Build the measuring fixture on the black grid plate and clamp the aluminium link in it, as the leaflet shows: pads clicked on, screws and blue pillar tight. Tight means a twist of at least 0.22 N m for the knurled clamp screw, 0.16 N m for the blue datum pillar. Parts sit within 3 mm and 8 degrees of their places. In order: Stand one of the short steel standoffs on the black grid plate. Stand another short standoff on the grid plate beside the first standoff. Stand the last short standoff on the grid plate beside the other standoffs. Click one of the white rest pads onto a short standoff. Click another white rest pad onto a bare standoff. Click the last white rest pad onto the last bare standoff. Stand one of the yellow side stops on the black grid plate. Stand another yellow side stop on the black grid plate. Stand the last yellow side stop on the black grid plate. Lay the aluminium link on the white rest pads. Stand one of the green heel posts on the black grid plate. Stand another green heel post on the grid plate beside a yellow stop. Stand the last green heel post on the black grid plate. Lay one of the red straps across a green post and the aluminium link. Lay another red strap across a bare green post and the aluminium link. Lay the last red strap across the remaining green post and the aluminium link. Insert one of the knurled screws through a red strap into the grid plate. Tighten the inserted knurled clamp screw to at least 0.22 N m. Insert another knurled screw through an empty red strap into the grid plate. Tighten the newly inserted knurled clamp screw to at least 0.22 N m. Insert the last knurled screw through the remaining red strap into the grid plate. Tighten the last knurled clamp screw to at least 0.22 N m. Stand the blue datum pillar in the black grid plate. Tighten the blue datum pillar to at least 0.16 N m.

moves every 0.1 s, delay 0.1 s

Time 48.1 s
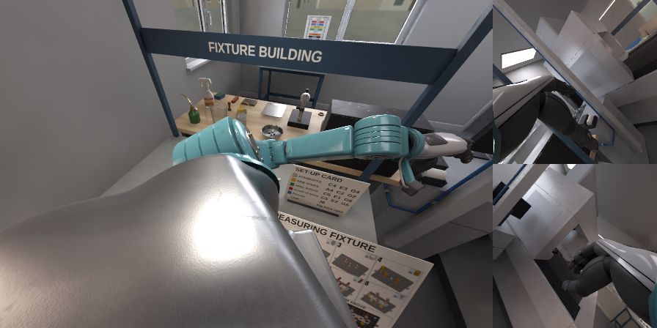C546 R632571183556583510581444515026t515526625i524567625m506567626e552580119 L607572317555583510418556485096t515512623i523396625m506394625e512587345 E580546

L483518523499499504500t500488501i501514501m500512500
L483518523499499504500t500487501i501512500m500512500
L483519524499499505500i500511500m500512500
L483520524499498505500i500511500m500512500
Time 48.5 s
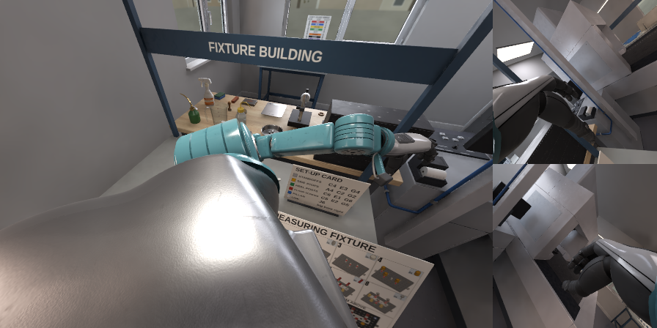C546 R632571183556582510581443515026t515526625i524567625m506567626e552580119 L601579325550586510416551483074t515498627i524412626m506408625e502585349 E580546

L482520525499498505500t500497498i500511500m500512500
L482520525499499505500t500492499i500512500m500512500
L482520525499499505500t500490500i500512500m500512500
L482520525499498505500t500489500i500506500m500511500
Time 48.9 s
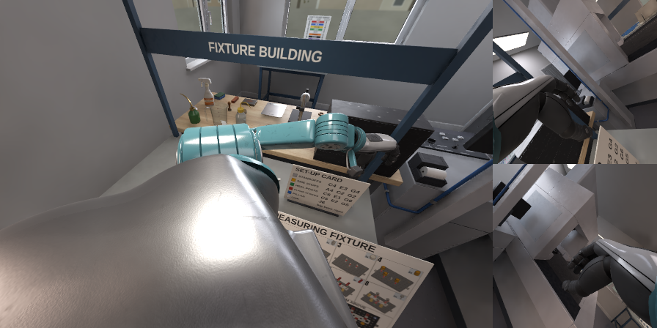C546 R632571183556582510581443515026t515526625i524567625m506567626e552580119 L592589337543590509412544481048t515490624i524428626m506425625e485580352 E580546

L482520525500498505500t500489500i500504500m500505500
L482520525500499505500t500489500m500504500
L482520524499499505500t500498499i500503499
L482520525499498505500t501488497i499508498m500508497
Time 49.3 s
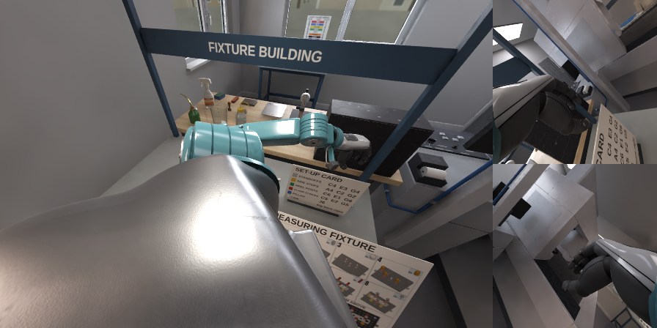C546 R632571183556582510581443515026t515526625i524567625m506567626e552580119 L584597348537593509410538479031t515478624i524432625m506432625e474578352 E580546

L482520525499498505500t500496500i500499500m501500500
L482520524499499505500t500493499i500502500m500503499
L482520525499499505500t501485496i499506498m500506498
L482519525499498505500t499502501i500498501m500498501
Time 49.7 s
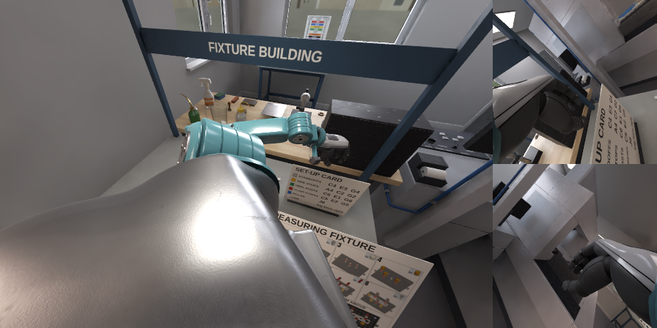C546 R632571183556582510581443515026t515526625i524567625m506567626e552580119 L577605357531595508408532477021t516471623i524435625m506435624e468576350 E580546

L482519525499498504500
L482520525499499504500
L482520525499499505500i500498500
L482520525499498505500m500499500
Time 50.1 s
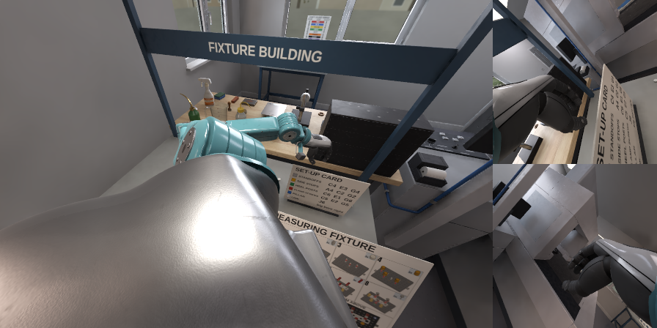C546 R632571183556582510581443515026t515526625i524567625m506567626e552580119 L568614368524597506406524474026t515474624i524433626m506433625e462573349 E580546

L482520525499498505500
L482520524499499505500e496489503
L482520524499499505500
L482520525498498505500
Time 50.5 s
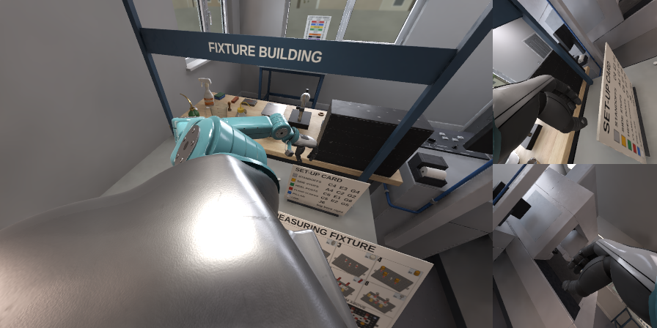C546 R632571183556582510581443515026t515526625i524567625m506567626e552580119 L560623379517598505406517472027t515474624i523432626m506432625e460570350 E580546

L482520525498498505500
L482520525499499505500
L483521524499499504500
L483522523499499504500
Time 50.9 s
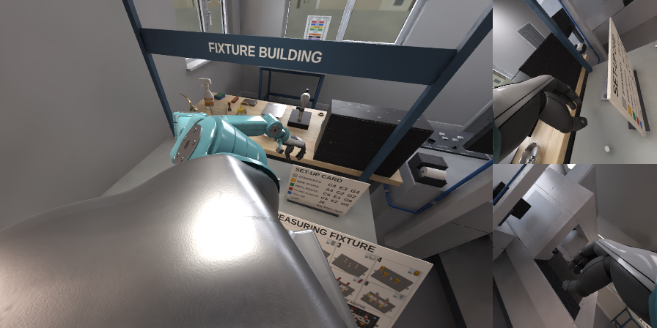C546 R632571183556583510581443515026t515526625i524567625m506567626e552580119 L552632389510599503405510470027t515474624i523432626m506432625e461568352 E580546

L486525520499499504500
L488529517499499504500
L491532513499499503500
L493533509500499503500
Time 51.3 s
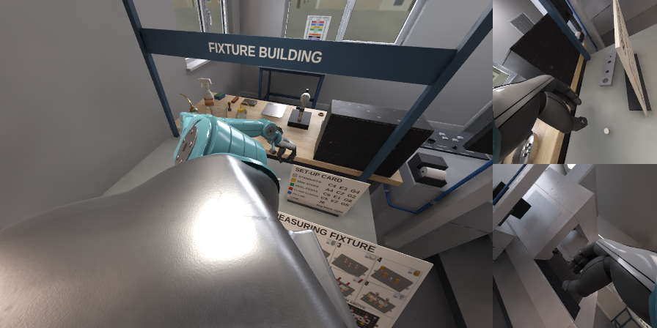C546 R632571183556583510581444515026t515526625i524567625m506567626e552580119 L547642396505600501405505469027t515474624i523432626m506432625e465569353 E580546

L496535506500499502500
L498536503500499502500
L499535501
L500533501500500501500
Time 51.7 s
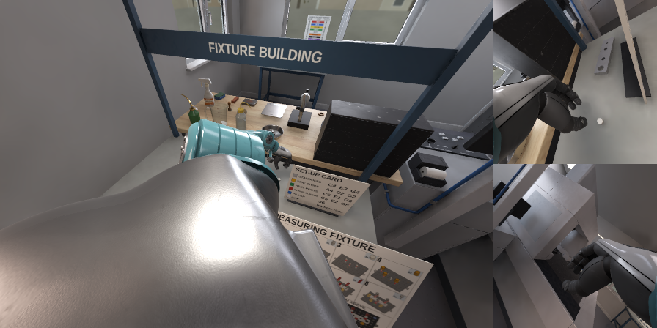C546 R632571183556583510581444515026t515526625i524567625m506567626e552580119 L545657398502600500405502467027t515474624i523432626m506432625e471577351 E580546

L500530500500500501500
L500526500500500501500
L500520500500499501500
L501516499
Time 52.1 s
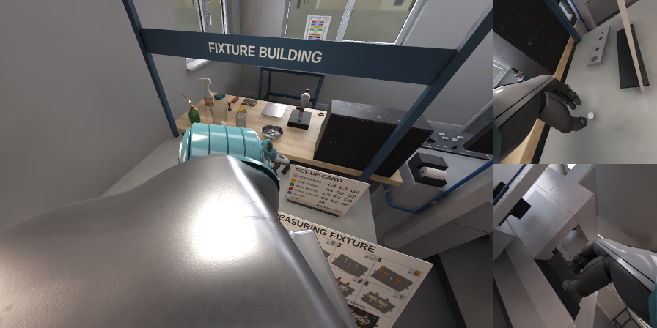C546 R632571183556583510581444515026t515526625i524567625m506567626e552580119 L545670398500600500406500467027t515474624i523432626m506432625e480587346 E580546

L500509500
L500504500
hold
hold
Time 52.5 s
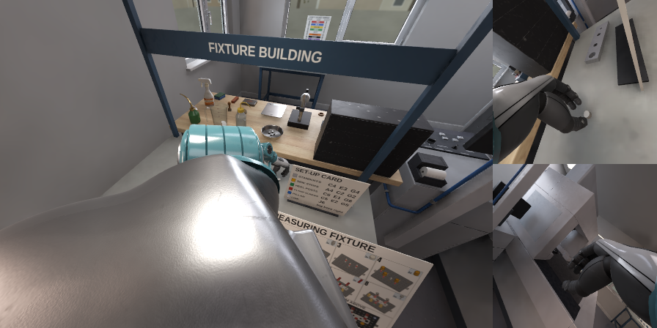C546 R632571183556582510581443515026t515526625i524567625m506567626e552580119 L545673398500600500406500467027t515474624i523432626m506432625e482589345 E580546

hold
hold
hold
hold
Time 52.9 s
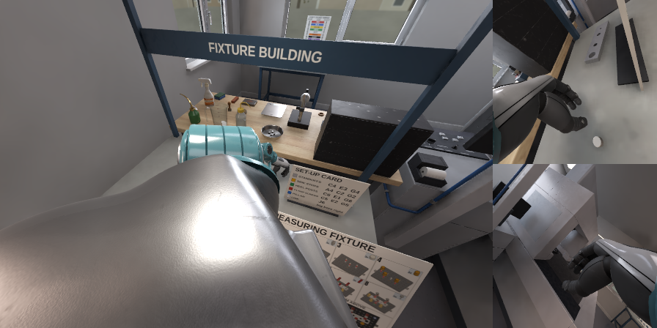C546 R632571183556583510581443515026t515526625i524567625m506567626e552580119 L545673398500600500406500467027t515474624i523432626m506432625e482589345 E580546

hold
hold
L493487499500504500500
L485477497500508500500
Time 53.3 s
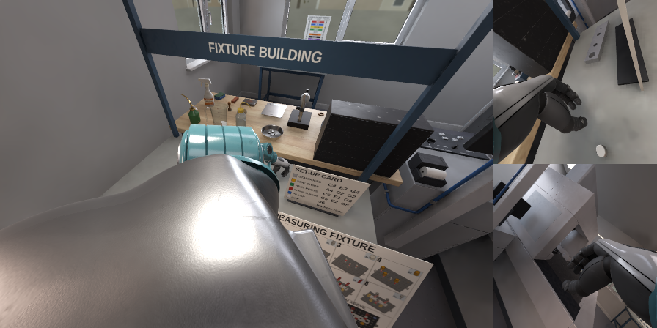C546 R632571183556583510581444515026t515526625i524567625m506567626e552580119 L544671398500600500405500469027t515474624i523432626m506432625e479588346 E580546

L475485495500513500500
L469500493500516500500
L466507492499518500500
L469509493499517500500
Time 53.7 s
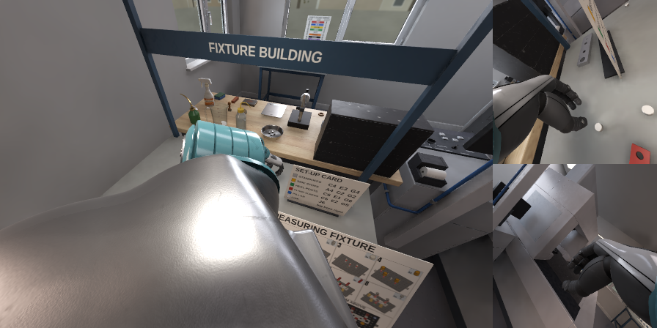C546 R632571183556582510581443515026t515526625i524567625m506567626e552580119 L532668395500600500401500490027t515474624i523432626m506432625e472586345 E580546

L483511493500512500500
L499511494500506500500
L504508496
L503504499
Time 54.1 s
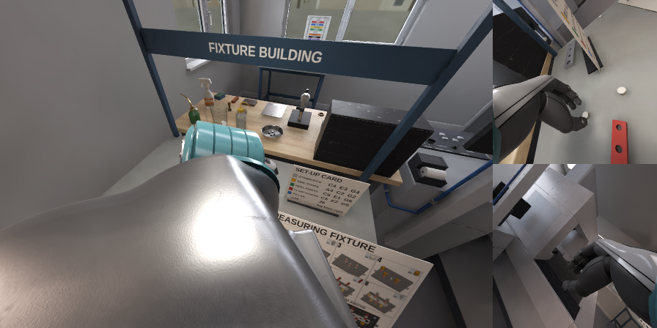C546 R632571183556583510581444515026t515526625i524567625m506567626e552580119 L528672393500600500400500501027t515474624i523432626m506432625e474588344 E580546

hold
hold
hold
hold
L499508501
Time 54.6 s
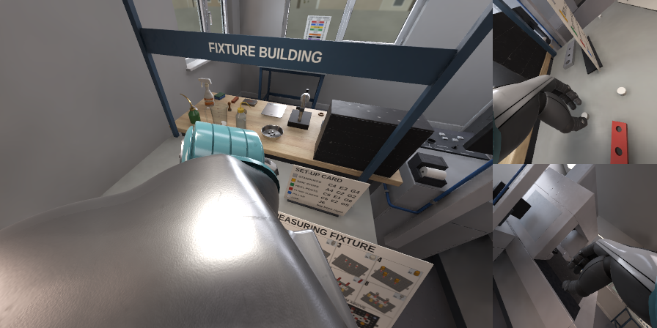C546 R632571183556582510581443515026t515526625i524567625m506567626e552580119 L529673393500600500400500501027t515474624i523432626m506432625e474588344 E580546

L498515501
L499515500
L500511500
L500506500
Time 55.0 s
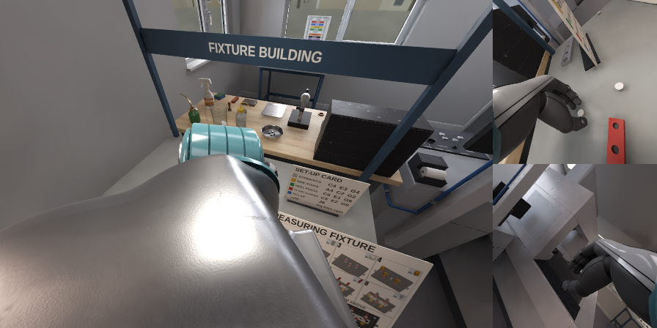C546 R632571183556583510581444515026t515526625i524567625m506567626e552580119 L528678393500600500400500501027t515474624i523432626m506432625e480591343 E580546

L500503500
hold
hold
hold
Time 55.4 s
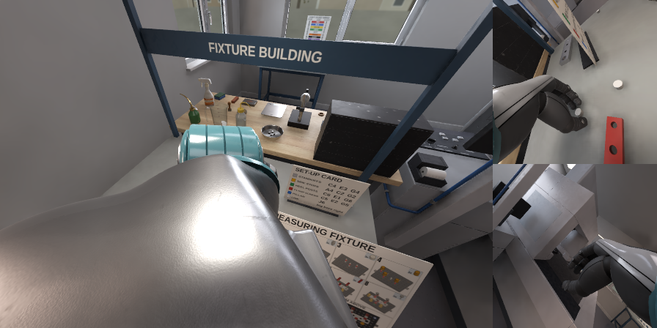C546 R632571183556582510581443515026t515526625i524567625m506567626e552580119 L528679393500600500400500501027t515474624i523432626m506432625e481591343 E580546

L499501499
hold
hold
L500501500
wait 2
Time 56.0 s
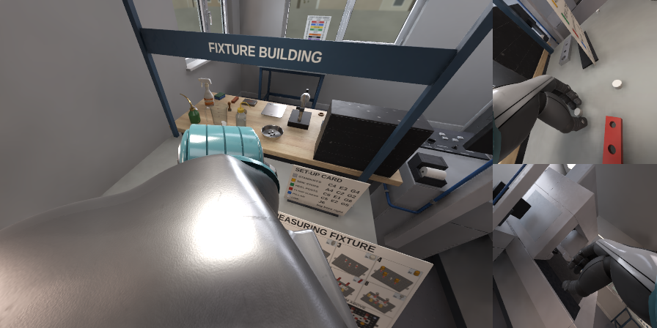C546 R632571183556583510581443515026t515526625i524567625m506567626e552580119 L528679393500600500400500501027t515474624i523432626m506432625e481591343 E580546

hold
L501501500500501500500
hold
hold
hold
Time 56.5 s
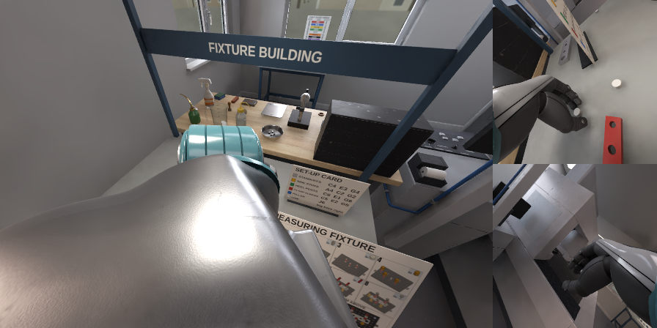C546 R632571183556583510581443515026t515526625i524567625m506567626e552580119 L528680393500600500400500502027t515474624i523432626m506432625e482591343 E580546

L499501500
L499502501
hold
hold
hold
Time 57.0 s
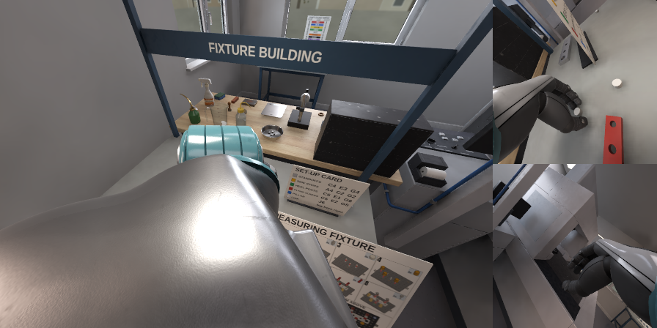C546 R632571183556582510581443515026t515526625i524567625m506567626e552580119 L528680393500600500400500502027t516474624i523432625m506432625e483591343 E580546

L500501500
L501500500
hold
hold
hold
